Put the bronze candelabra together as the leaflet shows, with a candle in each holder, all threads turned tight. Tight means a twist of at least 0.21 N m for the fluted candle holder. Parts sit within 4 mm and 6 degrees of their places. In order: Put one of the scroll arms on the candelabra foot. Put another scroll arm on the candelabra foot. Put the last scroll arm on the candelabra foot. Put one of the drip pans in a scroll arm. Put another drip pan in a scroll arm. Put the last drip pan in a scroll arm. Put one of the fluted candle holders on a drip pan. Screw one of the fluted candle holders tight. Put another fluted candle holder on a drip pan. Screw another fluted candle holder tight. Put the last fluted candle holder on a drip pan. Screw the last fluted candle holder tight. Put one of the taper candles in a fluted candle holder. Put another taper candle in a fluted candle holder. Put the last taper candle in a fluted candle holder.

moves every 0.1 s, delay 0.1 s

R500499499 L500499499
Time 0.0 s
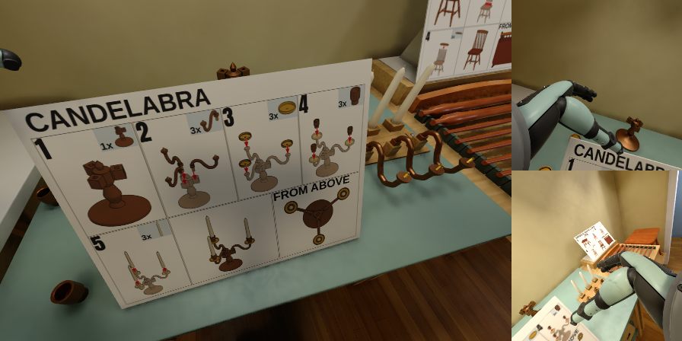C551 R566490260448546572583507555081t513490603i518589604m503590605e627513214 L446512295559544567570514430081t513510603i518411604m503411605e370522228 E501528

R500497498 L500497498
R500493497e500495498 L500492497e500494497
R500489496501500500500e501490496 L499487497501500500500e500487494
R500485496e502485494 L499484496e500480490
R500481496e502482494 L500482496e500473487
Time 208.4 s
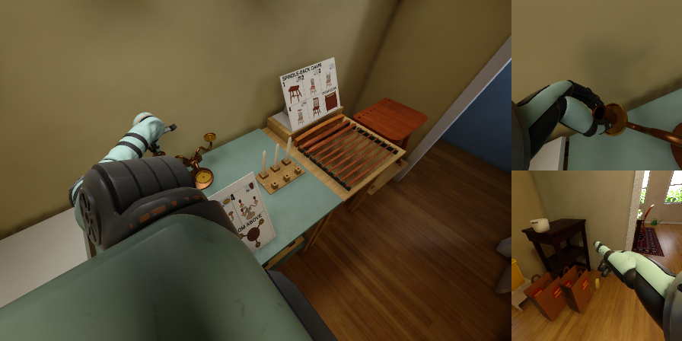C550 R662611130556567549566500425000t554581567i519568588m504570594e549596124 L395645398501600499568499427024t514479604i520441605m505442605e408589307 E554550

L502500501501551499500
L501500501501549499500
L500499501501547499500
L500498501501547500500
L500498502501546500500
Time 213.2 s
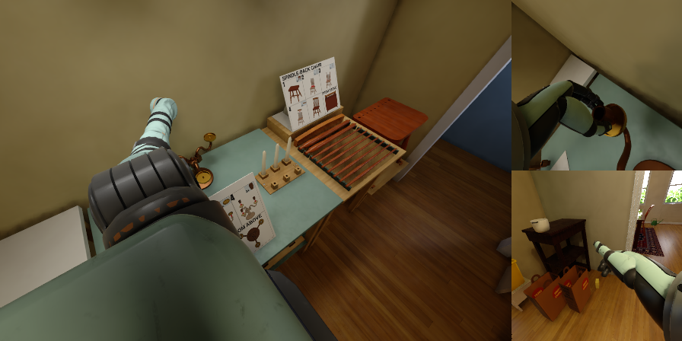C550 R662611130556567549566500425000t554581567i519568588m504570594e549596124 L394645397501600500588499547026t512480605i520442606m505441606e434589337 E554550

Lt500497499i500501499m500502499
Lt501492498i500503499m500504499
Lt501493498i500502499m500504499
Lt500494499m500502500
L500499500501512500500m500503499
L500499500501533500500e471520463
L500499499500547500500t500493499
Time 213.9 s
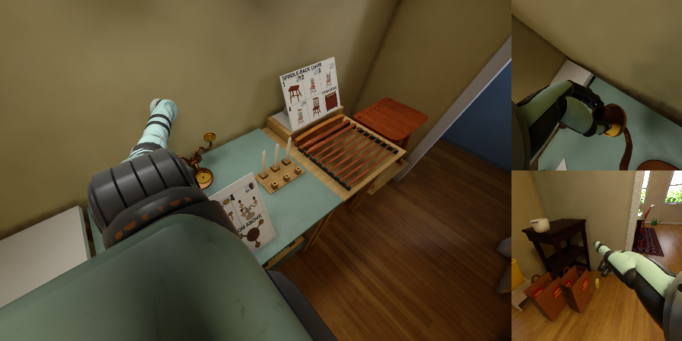C550 R662611129556567549566500425000t554581567i519568588m504570594e549596124 L394645398501600501597499525025t513479605i520442605m505442605e428593329 E554550

L500499498500552500500t500492498i499503499
L500499499501553499500i499504499m500504499
L500499500501553499500t500491498
L501499500501553499500e466477469
L501499500501553499500
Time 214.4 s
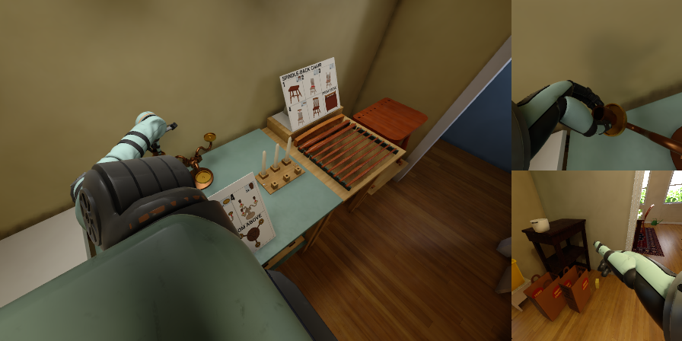C550 R662611130556567549566500425000t554581567i519568588m504570594e549596124 L395645398501600500574499432024t514479605i520442605m505442605e408588309 E554550

L501499500500551499500t499491498
L501499500501548500500
L500499500501546500500
L499498501501545500500
L500498502501545499500
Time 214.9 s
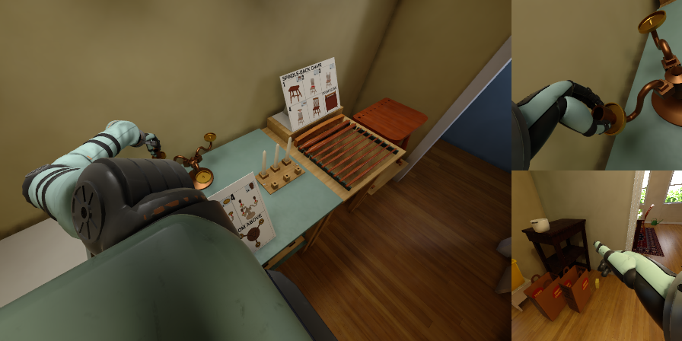C550 R662611130556567549566500425000t554581567i519568588m504570594e549596124 L395645397500600499492499400024t513479605i520442605m505442605e403580307 E554550

L500498502501544499500
L500499502501543499500
L501498502501535500500
L502498501501518500500
hold
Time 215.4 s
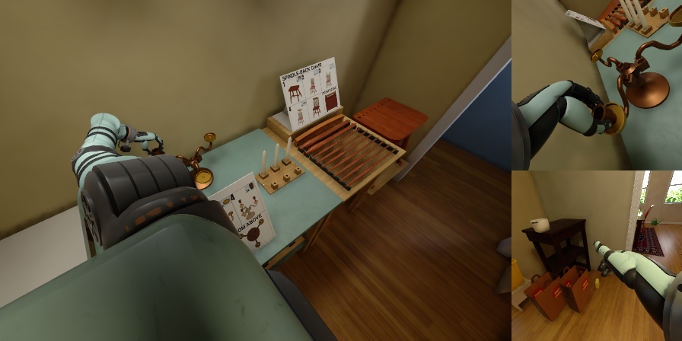C550 R662611130556567549566500425000t554581567i519568588m504570594e549596124 L394646397501600501433501426024t514479605i520442605m505442605e414582324 E554550

hold
Lt498495499i500503500m500503499
Lt499498500i500501500m500501500
Lt500501500i500499500m500499500
Lt500501500
Lt500501500i500498500m500498500
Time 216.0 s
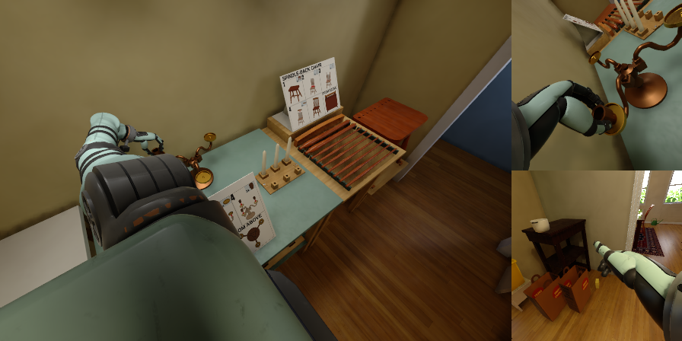C550 R662611130556567549566500425000t554581567i519568588m504570594e549596124 L394645397501600500433501426027t514481605i520441605m505440605e414581324 E554550

Lt500502500i500497500m500497500
Lt500503500i500497500m500497500
Li500499500
Lt500502500
L502498500t499501500
L501498500499498500500i500499500
L500499500499484500500
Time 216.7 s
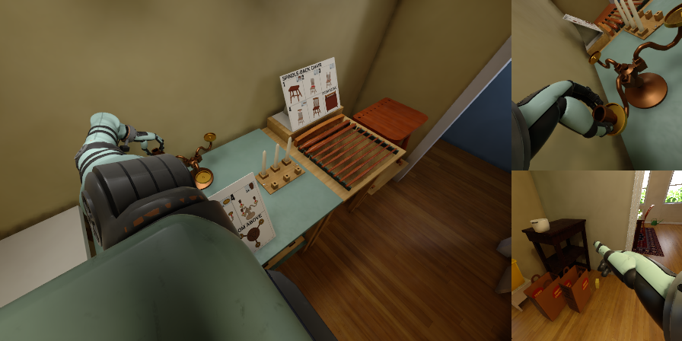C550 R662611130556567549566500425000t554581567i519568588m504570594e549596124 L395645397501600500433501426033t513483605i520439605m506437605e414581324 E554550

L500499500499468501500
L501498499500459500500
L501498499501457500500
L503499499501457500500e483482482
L505499500501457499500e495502487
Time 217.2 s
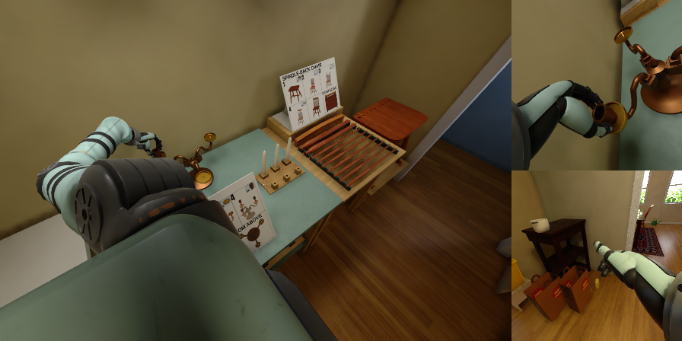C550 R662611130556567549566500425000t554581567i519568588m504570594e550596125 L394645398500600498492498400033t513484605i520438605m505437605e402578307 E554550

L504499501501455499500e507523491
L500499502500452500500e515528501
L499499502500449501500
L500499501499447501500
L500499500499447500500
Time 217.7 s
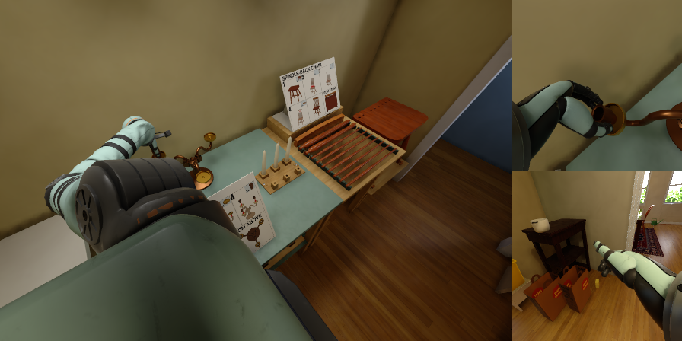C550 R662611130556567549566500425000t554581567i519568588m504570594e549596124 L395645398502600500574499432033t513484605i520438605m505437605e410591309 E554550

L501499500499447501500
L501499501498447501500
L502499501498448501500
L502500500498449500500
L503499499498464500500
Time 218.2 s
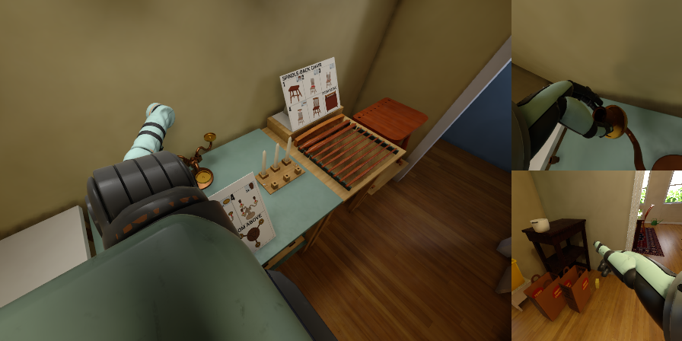C550 R662611130556567549566500425000t554581567i519568588m504570594e549596124 L394645398502600502597498526034t513484605i520438605m505437605e432593333 E554550

L503499498498485500500
hold
hold
L501498499
hold
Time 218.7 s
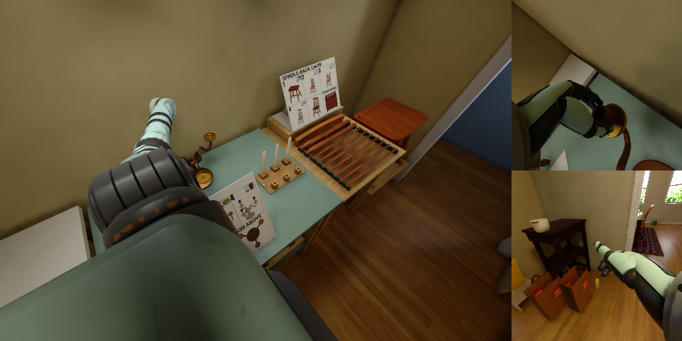C550 R662611130556567549566500425000t554581567i519568588m504570594e549596124 L394645397502600501588498547034t513484605i520438605m505437605e435590337 E554550

Lt500495500i500503500m500504500
Lt500494500i500504500m500505500
Lt500494500i500504500m500505500
Lt500497500i500504500m500505500
Lt500500499i500505500m500500499
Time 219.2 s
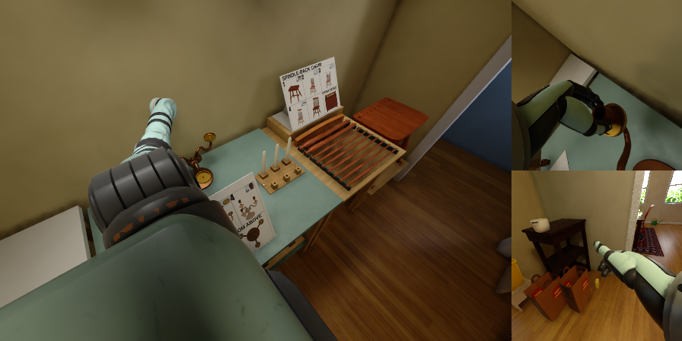C550 R662611130556567549566500425000t554581567i519568588m504570594e549596124 L394645397502600501588498547026t513480605i520441605m505441606e435590337 E554550

Lt500496499i499500500m500502499
Lt500491498i499501500m500503499
hold
L501499501500506500500i500502499
L500498501500526500500e479516472
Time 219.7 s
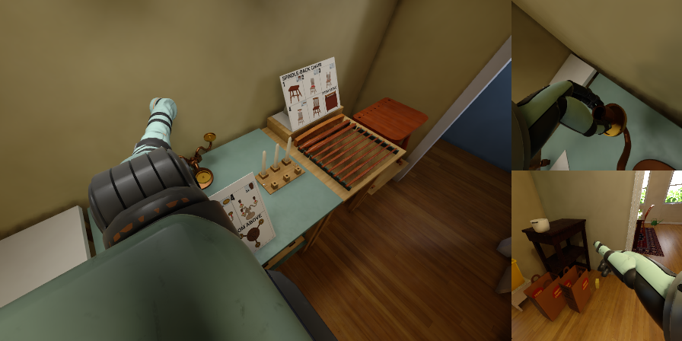C550 R662611130556567549566500425000t554581567i519568588m504570594e549596124 L394645397502600500590498544025t513479605i520441606m505442606e434590336 E554550

L500498500501544500500i500503499m500504499
L500498498501551500500
L500499498501553500500t500491498i500503499m500505498
L500499499501553500500i500504499e458484460
L501498500500553499500
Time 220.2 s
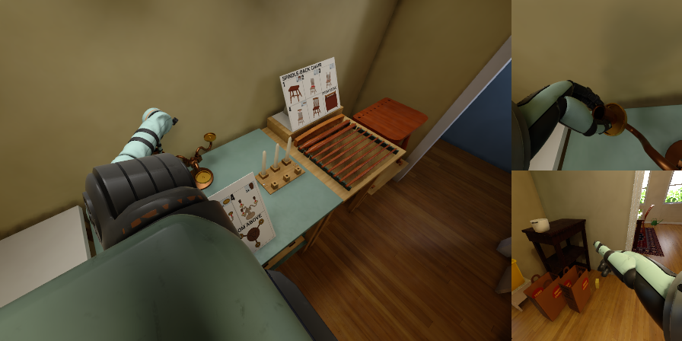C550 R662611130556567549566500425000t554581567i519568588m504570594e549596124 L395645398501600500589499454024t513479605i520442605m505442605e414593313 E554550

L501498500500553499500
L501499501501552499500
L501499500501550499500
L501498500501548499500
L500498501501547500500
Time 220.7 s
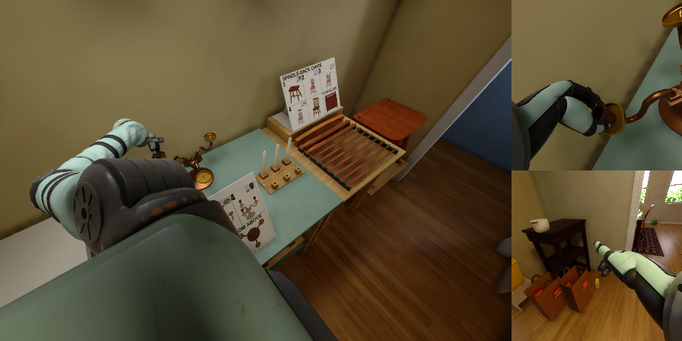C550 R662611130556567549566500425000t554581567i519568588m504570594e550596124 L395646397501600498512498401024t512478604i520442605m505441605e403581305 E554550

L499498502502545500500
L500498502501544499500
L501498501501543499500
L502498501501537499500
L502498500500521500500
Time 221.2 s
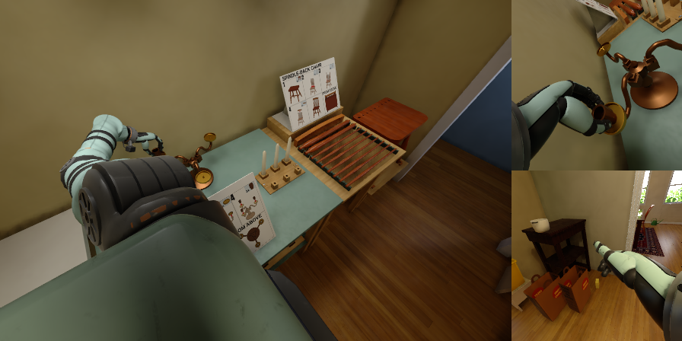C550 R662611130556567549566500425000t554581567i519568588m504570594e550596124 L394646398501600500437501422024t514478605i521442605m505442605e413583321 E554550

hold
Lt499493499i499502500m500504499
Lt499494499
L501498500500500500500
hold
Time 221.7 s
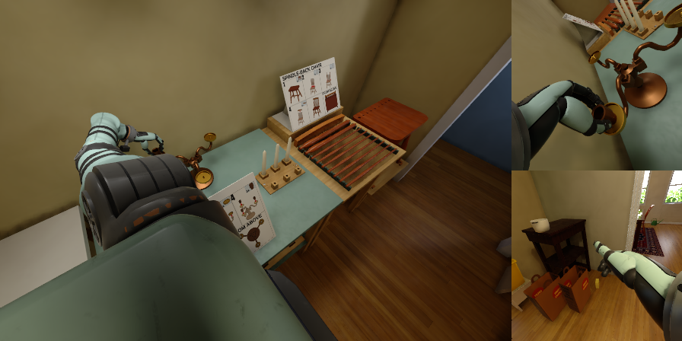C550 R662611130556567549566500425000t554581567i519568588m504570594e549596124 L395645397501600500433501426024t514479605i520442605m505441605e414582324 E554550

Lt500497500i500501500m500502500
Lt500501500i500499500m500499500
hold
Lt500501500i500498500m500498500
Lt500502500i500497500m500497500
Lt500503500i500496500m500496500
Lt500503500i500498500m500498500
Lt500503500
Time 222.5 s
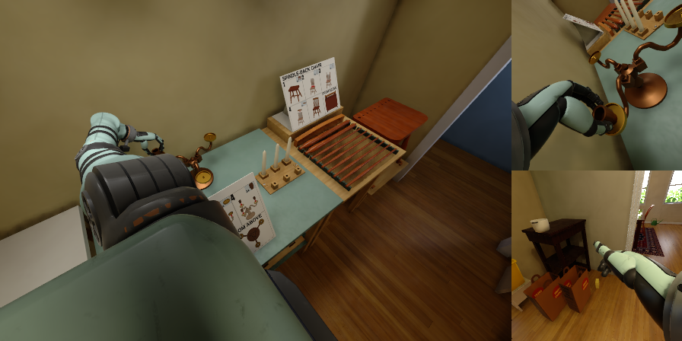C550 R662611130556567549566500425000t554581567i519568588m504570594e549596124 L395645397501600500433501426032t514482605i520438605m506437606e414582324 E554550

hold
Lt499501500
L501499501499487500500t499500499
L500499501499470500500
L500498499500460500500
L501498498500457500500
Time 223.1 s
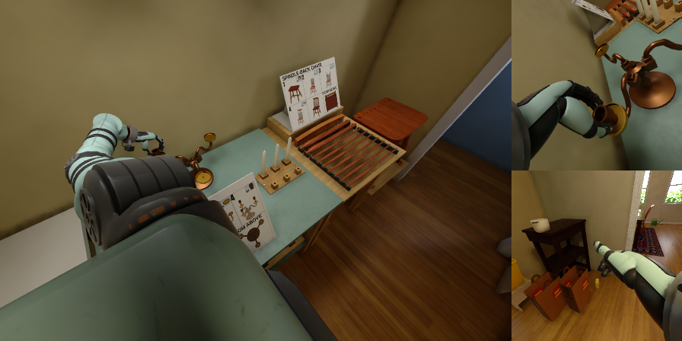C550 R662611130556567549566500425000t554581567i519568588m504570594e549596124 L394646398500600498457499410034t513484604i520438605m506437606e407583311 E554550

L502498498501457500500e481484479
L504499500501457500500e493499486
L504500501500456499500e507521491
L501499502500453500500e515528499
L500499502500449501500
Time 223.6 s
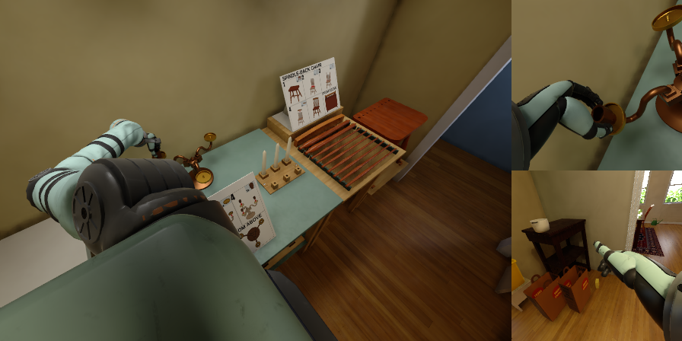C550 R662611130556567549566500425000t554581567i519568588m504570594e550596124 L395646397502600499539498408034t513484604i520438605m506437606e405586305 E554550

L500499501500447501500
L500499500499447501500
L501499500499447501500
L502499500498447501500
L502500500498447500500
